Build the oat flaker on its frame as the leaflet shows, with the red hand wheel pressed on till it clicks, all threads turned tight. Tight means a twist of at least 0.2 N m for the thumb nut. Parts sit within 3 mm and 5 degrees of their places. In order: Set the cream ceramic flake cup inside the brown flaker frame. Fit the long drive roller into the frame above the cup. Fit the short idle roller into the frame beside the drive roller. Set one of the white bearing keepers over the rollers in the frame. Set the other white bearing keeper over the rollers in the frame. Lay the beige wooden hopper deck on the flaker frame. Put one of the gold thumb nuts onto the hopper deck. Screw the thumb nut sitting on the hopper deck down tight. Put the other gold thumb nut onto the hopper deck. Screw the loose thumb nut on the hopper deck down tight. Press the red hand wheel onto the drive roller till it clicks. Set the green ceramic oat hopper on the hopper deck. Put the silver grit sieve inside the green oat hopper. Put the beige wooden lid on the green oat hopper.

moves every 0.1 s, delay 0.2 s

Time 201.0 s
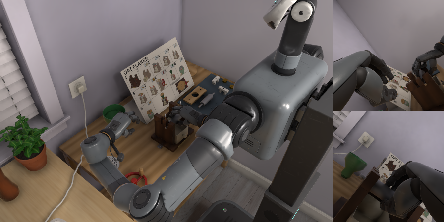C543 R506738488449575543442433547022t517528623i525567624m506567624r487542557e633709464 L462707449533574558464567435020t517472623i525435625m506435624r487460566e486667341

R500501500t504525491i499487496m500488496r500501500
R501501500t501509498i500496499m500496499r500501500
Rt500499500i500501500m500501500r500499500
Rt500498500i500501500m500501500r500499500
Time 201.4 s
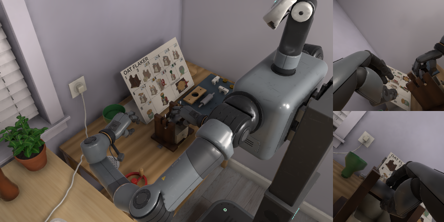C543 R506739488449575543442433547022t517529623i525567624m506567624r486543557e633709464 L462707449533574558464567435020t517472623i525435625m506435624r487460566e486667341

Rt500498500i500502500m500502500
Rt500498500i500502500m500502500
Rt500493500i500505500m500505500r500500502
Ri500505500m500505500r500499505
Ri500503500m500503500r500499505
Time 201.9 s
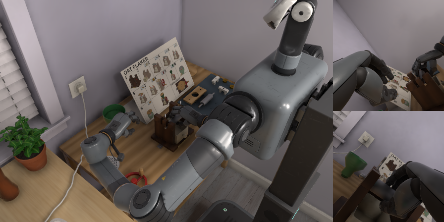C543 R507739488449575543442433547028t517526623i526570624m506571624r487542557e633709464 L462707449533574558464567435020t517472623i525435625m506435624r487460566e486667341

Ri500500501m500499500r500499506
Ri500499500m500499500r500499505
hold
Rr500500502
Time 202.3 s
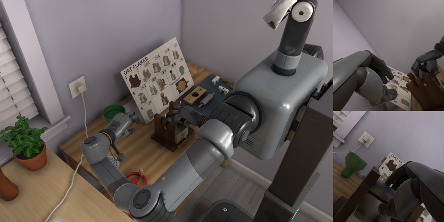C543 R507739488449575543442433547037t517520623i526574625m506574624r487540563e634709464 L462707449533574558464567435020t517472623i525435625m506435624r487460566e486667341

hold
hold
hold
hold
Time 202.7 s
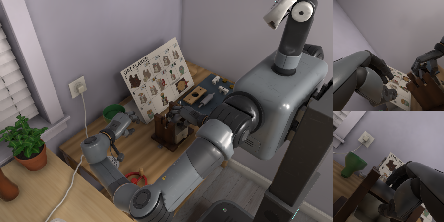C543 R507739488449575543442433547037t517520623i526573625m506573624r487540566e634709464 L462707449533574558464567435020t517472623i525435625m506435624r487460566e486667341

R505492495
R511482490
R513475489
R513471490t500498500i500503500m500503500
R514469493499501499500
